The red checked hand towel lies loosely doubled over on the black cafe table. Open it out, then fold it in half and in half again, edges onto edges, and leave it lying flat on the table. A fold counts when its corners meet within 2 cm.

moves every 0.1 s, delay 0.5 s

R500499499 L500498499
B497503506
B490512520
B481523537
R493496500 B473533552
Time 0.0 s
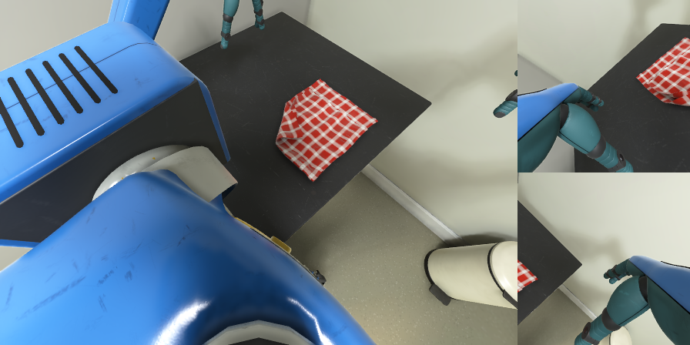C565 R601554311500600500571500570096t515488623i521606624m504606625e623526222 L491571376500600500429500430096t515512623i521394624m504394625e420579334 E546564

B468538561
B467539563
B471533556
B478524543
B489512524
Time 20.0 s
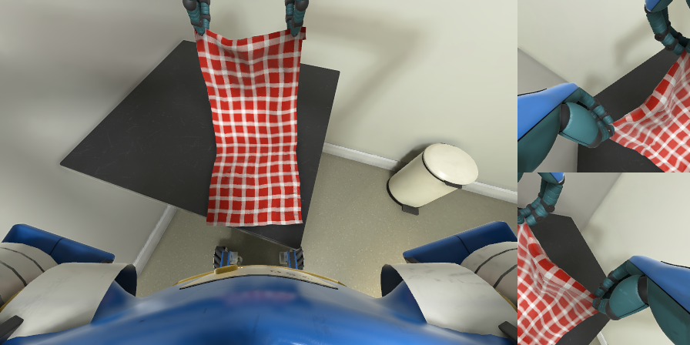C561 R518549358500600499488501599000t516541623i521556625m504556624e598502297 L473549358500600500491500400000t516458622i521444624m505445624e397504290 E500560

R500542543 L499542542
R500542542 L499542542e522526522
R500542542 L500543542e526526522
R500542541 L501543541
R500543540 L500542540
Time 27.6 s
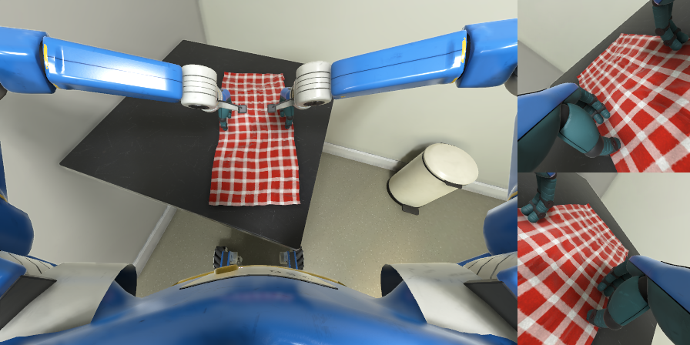C561 R522614362500600500488500599036t515521624i521572626m504573625e598532310 L475614360500600500498500400036t514479624i521428625m504427625e402534307 E500560

R501504499t501508499i500495499m500498500 Lt501492499i500505499m500502500
Rt501513498i500492498m500496499 Lt502487498i500508499m501504500
Rt501513497i500492498 Lt502487497i500508498m501504499
Rt501510498i500494499m500496499 Lt501490498i500506499m500504499
Ri500496500m500497500 Lt501494499i500505499m500503500
R501502499t500504500i500497500
Ri500497500m500497501 Lt500497500i500503500m500502501
Rt500503500i500497500 Li500503500m500502501
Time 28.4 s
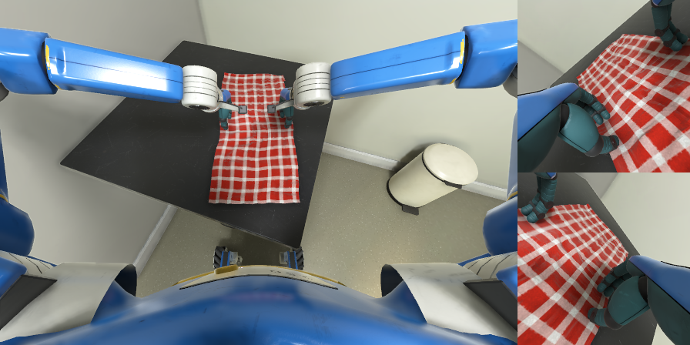C561 R522614363500600500488500599028t515526624i521568625m504571625e598533311 L476614360500600501498501400028t515473623i521431625m504429625e402534307 E500560

Rt500503499i500496499m500497500 Lt500497500i500503500m500502501
Rt500504499i500496499m500497500 Lt500497499i500504499m500502500
Lt500496499m500502500
Li500504499m500502500
Rt500502500i500498500m500499501 Li500503500
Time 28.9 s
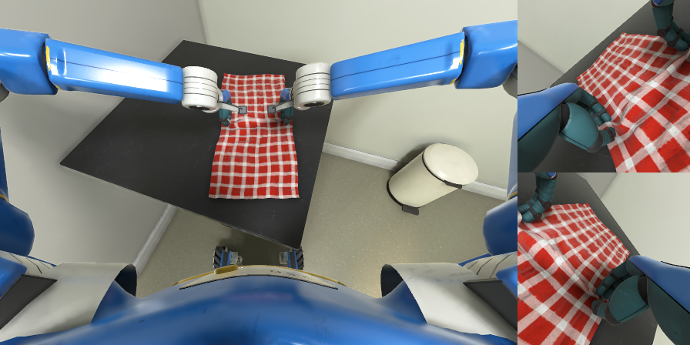C561 R522614363500600500488500599012t516537622i521562624m504566624e598533311 L476614360500600501498501400011t516463622i521438623m504434624e402534307 E500560

Rt500502500
Rt500503499i500498500 Lt500497500i500502500m500501501
Rt500503499i500497500m500499500 Li500502500
Rt500503499m500499500 Lt500496499
Li500503499m500502500
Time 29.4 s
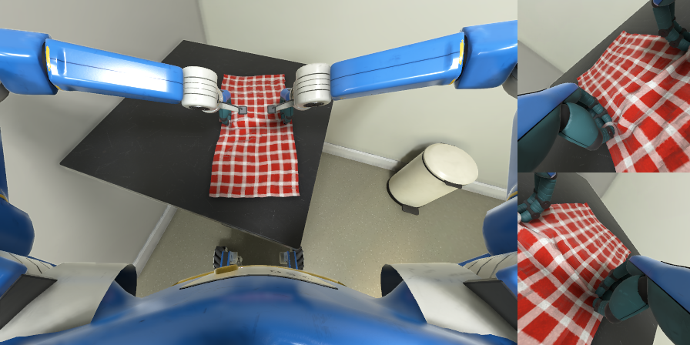C561 R522614363500600500488500599004t516540621i521557623m504561623e598533310 L476614360500600501498501400004t516459621i521442623m504439623e402534307 E500560

Rt500503499m500498500 Lt500495498i500504499
R501500499t500504499i499497499 L499501498
R501493497 L499494497
R500484496 L499484496500501501500e498488497
R499471494500499500500t500504499 L498471495m500501500e496481494
R498462490m500499500 L498461492500502500500e493476490
R497454485i500496499 L497454487500503500500e488473485
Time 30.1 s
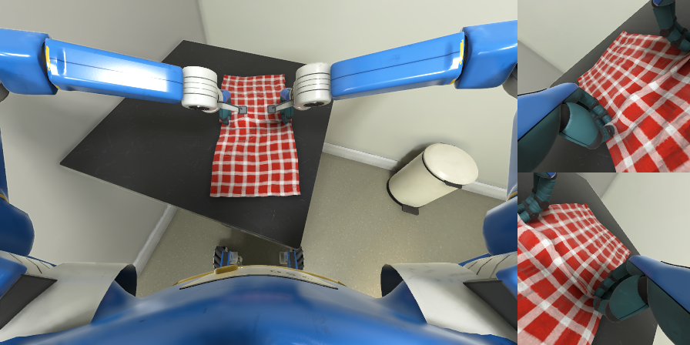C561 R522614363500600500488500599001t516541621i521555623m504559623e598533311 L476614360500600501498501400002t516459622i521443624m504441623e402534307 E500560

R495449481 L496449483500504500500i500504499
R494445475500501500500t501505499 L494446479500504500500m500501500
R492446470500502499500m500499500 L493446475500504500500
R492448466500503499500m500498500 L492448471499504500500
R491450463499503500500i500495499 L492449468499504500500t500494499m500501500e485475471
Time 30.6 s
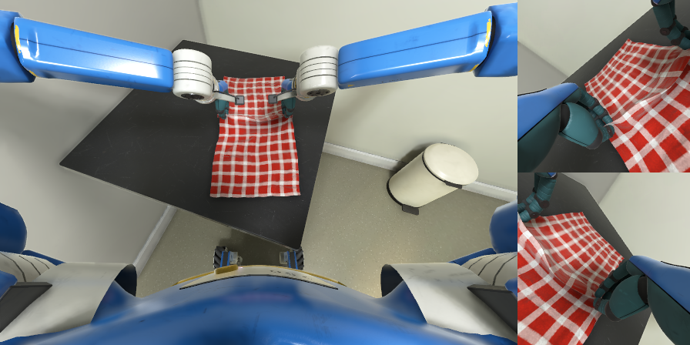C561 R522604360500600500487500599000t516541622i520556624m504558623e599527308 L475604358500600501496501400001t516458622i521444624m504442624e400528304 E500560

R491452460498504500500t500506498 L491452466498504500500e485477469
R489455458497504500500i500494498m500498499 L491455465497504501500i500504499m500501500
R489457456495505499500e490471489 L490458463495504501500t500494498i499506498m500502499
R488460454494505499500m500497500e489471489 L489461462494505501500
R487463452492505500500e487473489 L489464459492505501500t500494497m500502499
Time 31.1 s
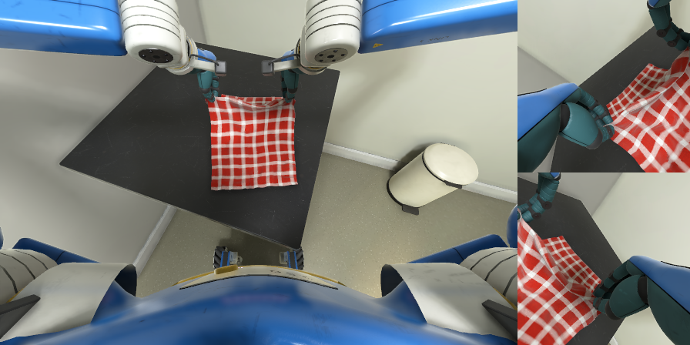C561 R519579347500600500490500599000t516542622i520556624m504558624e601514302 L472579347500600501490500401001t516459622i521444624m504442624e393516293 E500560

R487467450491505500500e486476491 L489466458491505502500m500502500
R487471449490504500500t500507498i500494498e486478492 L489470457490505503500
R488475450490504500500 L489475458490504503500t501493498i500506498
R488481453490503500500 L490481459491503502500
R489486458491503500500t501508497 L491486462491502502500
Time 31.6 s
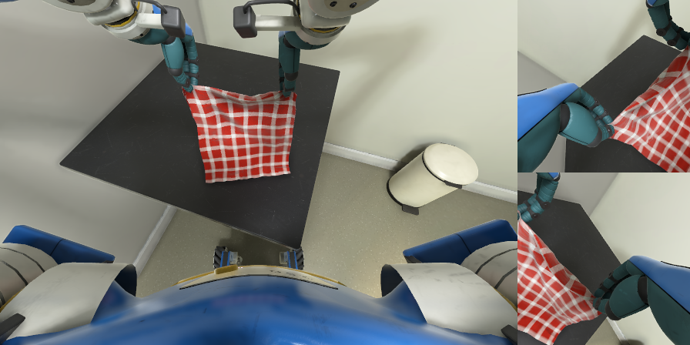C561 R514559326500600494497506600000t516541622i521555624m504557624e598500296 L467559330499600495483494402000t516458622i521443624m504443624e386507278 E500560

R490491464492502500500i499493498m500497498 L492490467492502502500
R493494470493502501500 L493494472493502502500i500507498
R495497476494501501500e493494497 L495496478494501502500
R496498482495500500500 L497498483
R498498490497500500500 L499499490497500501500t500492497m500502499
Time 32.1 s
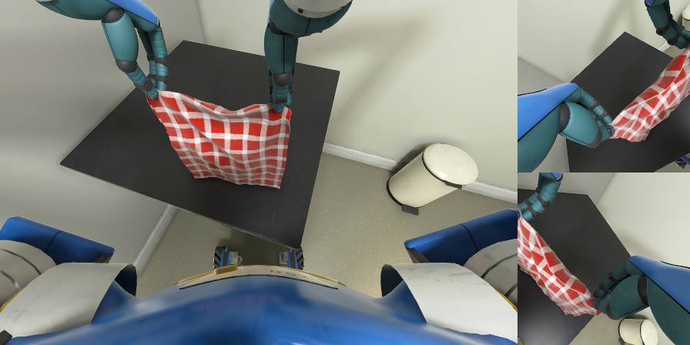C561 R508547303500598479504521598000t516541623i521555624m504557625e592490292 L462547309495598480476480405000t516458622i521444624m504444624e381504265 E500560

R500499496
hold
L501499499m500501500
hold
hold
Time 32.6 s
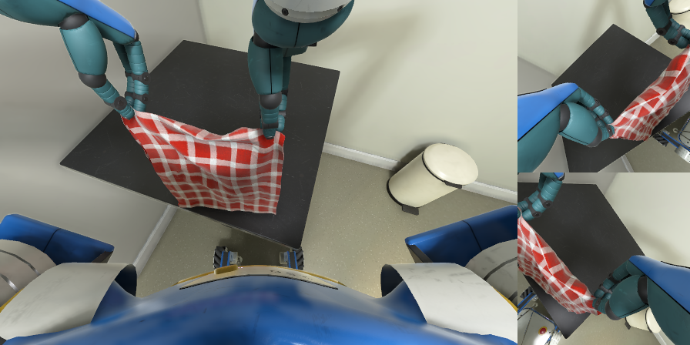C561 R505545290499595470505530595000t516541623i521555625m504556624e588486291 L459545298492596471475470408000t516458623i521444625m504444624e379505260 E500560

hold
hold
hold
hold
hold
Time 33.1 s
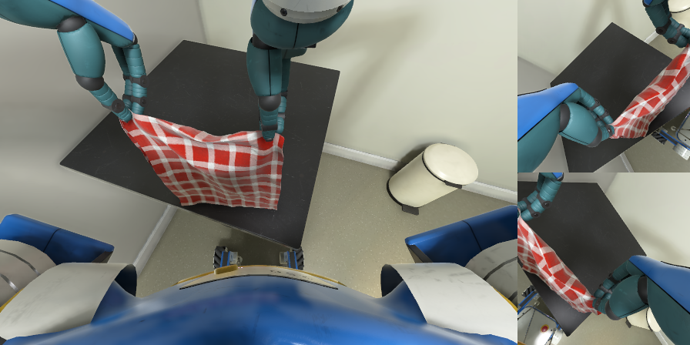C561 R505545290499595469506531595000t516541623i521555625m504556624e588486291 L459545297492595470475469408000t516458623i521444625m504445624e379505259 E500560

hold
hold
hold
hold
hold
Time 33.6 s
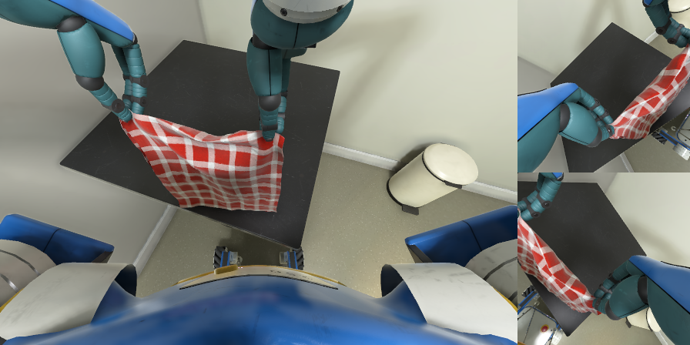C561 R505545290499595469506531595000t516541623i521555625m504556624e588486291 L459545297492595470475469408000t516458623i521444625m504445624e379505259 E500560

hold
R503503510502500500500 L503503511502500500500
R505508523503500500500 L505507523503500499500
R508514538505500500500 L507514538504500499500e506500519
R509518546505500500500 L508518546505500499500e508501523
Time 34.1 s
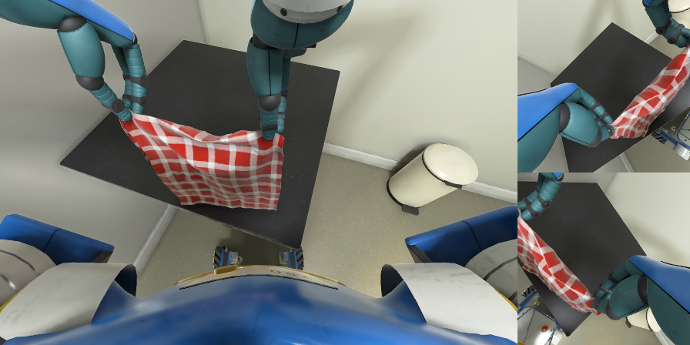C561 R505545290499595469506531595000t516541623i521555625m504556624e588486291 L459545297492595470475469408000t516458623i521444625m504445624e379505259 E500560

R511523550505500500500 L509523551505500499500e510503528
R511527550504500500500 L510526551505500499500e510506530
R510531550503500500500 L509531550504500499500e512508532
R510534548502500500500 L509534549
R509537546 L508537547
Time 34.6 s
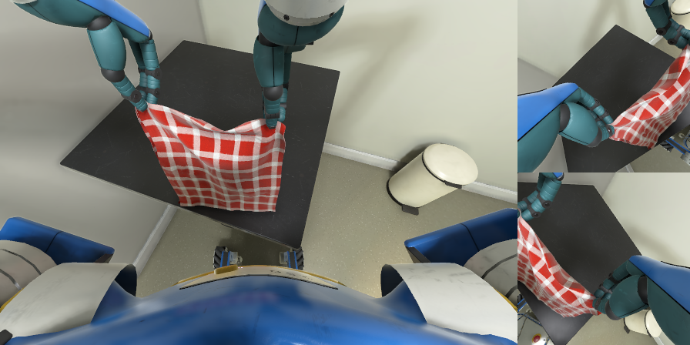C561 R507549300499596473505527596000t516541623i521555625m504556624e589489294 L460549307493596474475473407000t516458623i521444625m504445624e380505264 E500560

R508540545e501525515 L508540545500500500500
R508541544500500500500e499524515 L508541544499500500500
R508540543499500500500e498525515 L508541544
R508540543499500501500e497527515 L508540544499500500500
R509540543499500501500 L508540544
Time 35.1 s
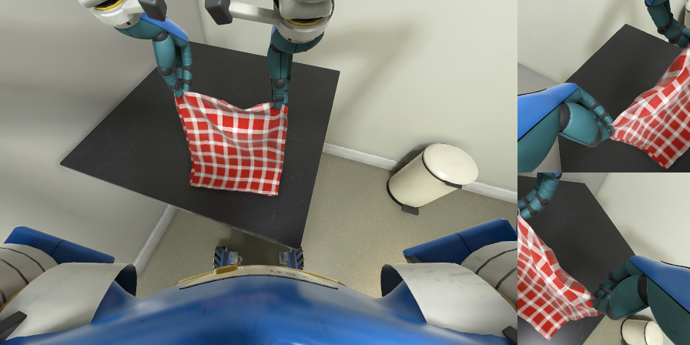C561 R511564324499597477506523597000t516541623i521555625m504556624e593500300 L464564332494597478475478406000t516458623i521444625m504445624e386508278 E500560

R509541543 L509541544500500501500
R508541542 L508541543e526523529
R507541541 L508541541e526524526
R507539538 L507538539e525525523
R507533534502500500500 L506533535503500499500e522525519
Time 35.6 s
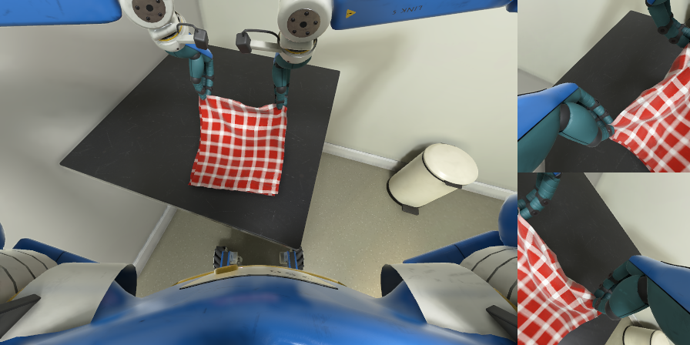C561 R514584346499597475505525597000t516541623i521555625m504556624e592512307 L467584353494597476475475407000t516458623i521444625m504445624e394516294 E500560

R505526529504500500500 L505526530504500499500
R504518522505500500500 L504519522504500499500
R503511515 L503512515504500499500
R502506508t500505499i500497499m500499500 L502505509t500496499i499504499m500499500
R501501503t500496501i500504500m500504501 Lt500505501i500497500m500495501
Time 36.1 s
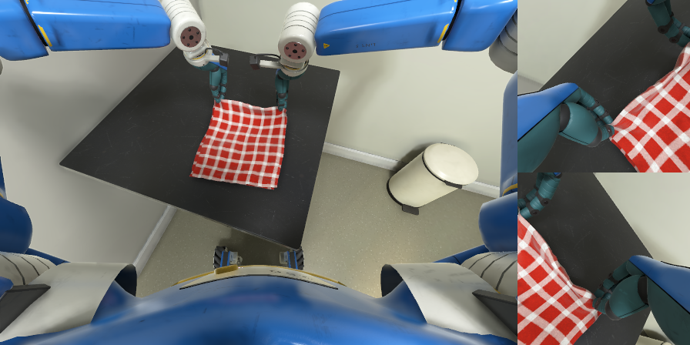C561 R518604366499597474505526596000t516541623i521554625m504556624e588525313 L471604373493597475475474407000t516458623i521444625m504445624e406528307 E500560

R500499501501500500500t499488501i500510500m500509501 L500499501t500513501i500491500m500490501
Rt499489501i500508501m500507501 L500498500t500512501i500493500m500493501
R500498500t499487501i500512501m500510501 L501498501t500514501i500489501m500490501
R500498500t500494500i500506500m500505500 Lt500507501i500495501m500495501
R500496501t500492500i500508500m500508500 L501496501t500508500i500492500m500492500
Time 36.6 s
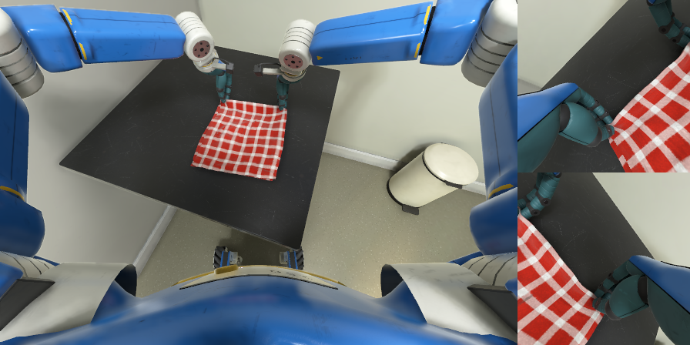C561 R519611375499598478505522598000t516541623i521555625m504556624e585531316 L472611382494598480475479406000t515458623i521444625m504445624e411535312 E500560

R500493501 L500493501i500495500
R501487502 L501487501t500504500
R501482502 L501482502
R501477503 L501477502
R501476503 L500476503
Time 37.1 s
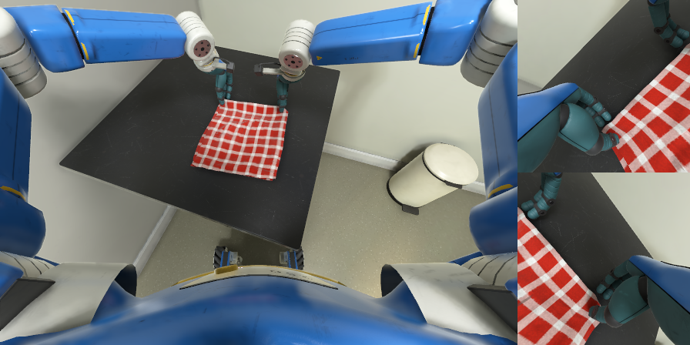C561 R519611375499598479505521598025t515527624i521568625m504567625e585532316 L472611383494598480475480405026t515474624i521433626m504433626e412535312 E500560

R501480502 L500480502
R500486501 L500486501
hold
L500496500
hold
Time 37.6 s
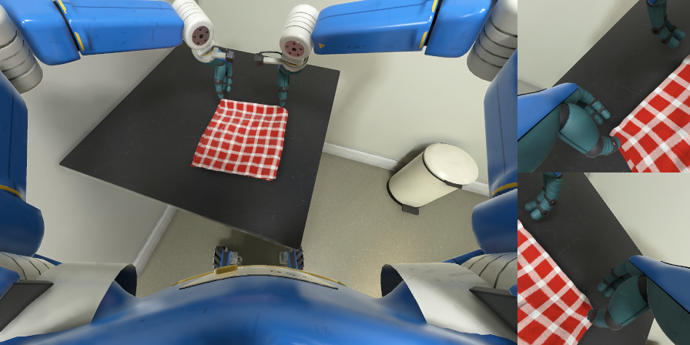C561 R519604377499598479505521598034t515522624i521572625m504572625e585529316 L473604384494598481475480405035t515478624i521428625m504428625e412533312 E500560

hold
hold
R499498495501498500500t500499500 L501498498500503500500
R497497491501495500500i500501500m500501500 L502498497501506500500t500501500i500499500m500499500
R494497486501491500500 L503497497501509499500e498501499
R492496482502489500500t500498500i500502500m500502500 L504497496502512499500t500502500i500498500m500498500
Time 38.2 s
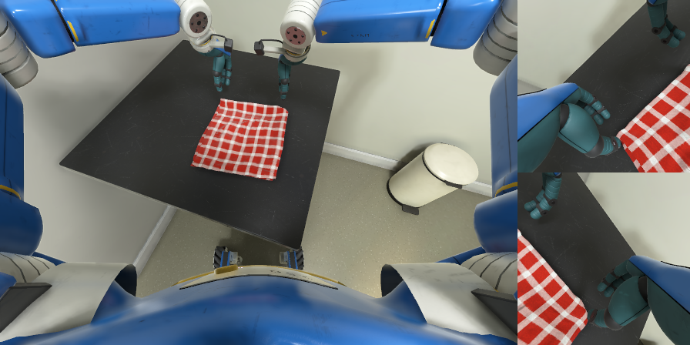C561 R519600377499598479505521598034t515522624i521572625m504572625e585527315 L472600385494598480475480405035t515478624i521428625m504428625e412531312 E500560

R490496477502486500500 L505496496502515499500
R489496474502484500500i500502500m500502500 L507497495502517499500t500502500i500498500
R487497472502482501500t501499500m500501500 L508496494502519499500i500499500m500499500
R487496472503482501500t501498500m500501500 L508497494502520499500t500502500i500499500m500498500
R486497471503481501500i500501500m500501500 L508496494502520498500t500501500i500499500
R486497471502481501500t500498500i500501500m500502500e506496496 L508498494502520498500t500502500i500498500e499507500
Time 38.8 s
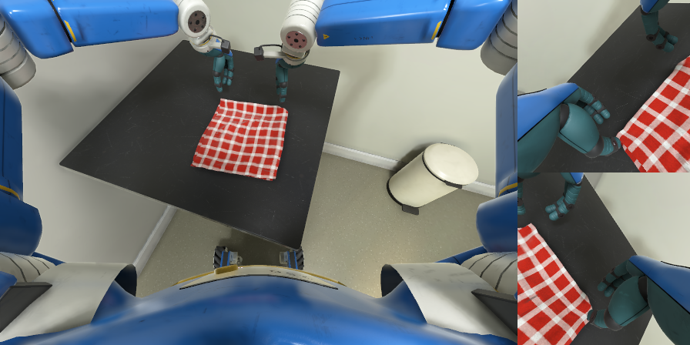C561 R517600373501598481495519598036t515521624i521573625m504573625e587526314 L473599385493598482464481408037t515479624i521427625m504427625e411531311 E500560

R485498470502481501500 L509497494502520498500m500499500
R485498471502482501500t500498500i500502500m500502500 L509498494502520498500t500502500i500498500m500499500
R484499471502481502500 L510499493502520498500i500499500m500499500
R484499471502481502500t500498500i500502500 L510499493502520498500t500502500i500499500m500498500
R483500471502481502500m500501500 L511499494501520497500i500499500
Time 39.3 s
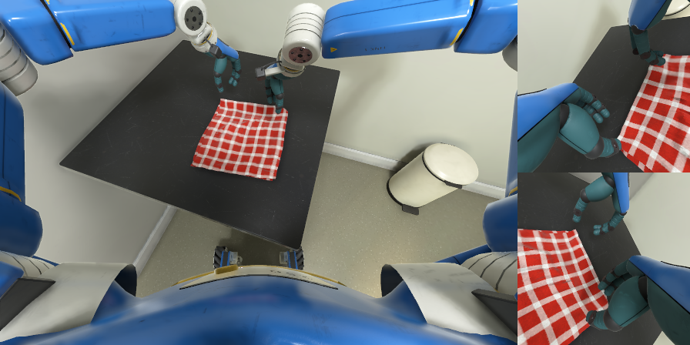C561 R512598361505599486468515594041t515519624i521575625m504575625e592524312 L477599383490599488438485423041t515481624i521425625m504425625e409534311 E500560

R483500471502482502500t500498500i500502500m500502500 L511499494501520497500i500498500m500498500
R482500471501481502500 L512500493501520497500
R482500472501481502500t500498500i500502500 L512501493501521498500t500502500i500498500m500499500
R482501472501481502500 L513501493501520498500m500499500e513508507
R481501472502482503500t500498500m500501500 L513501494501520498500m500498500
